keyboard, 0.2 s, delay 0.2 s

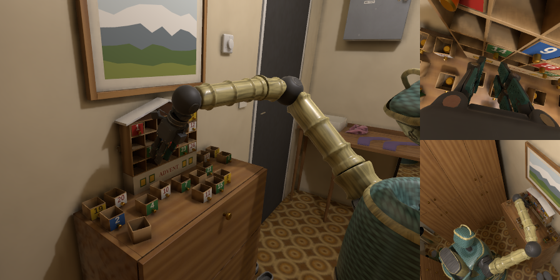R -157 325 808, -41 86 30, 59 0 81, 29. Camera 468, 1 32 95, 100 -3 0

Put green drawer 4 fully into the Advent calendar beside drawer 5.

> d6 f17 s41 z33
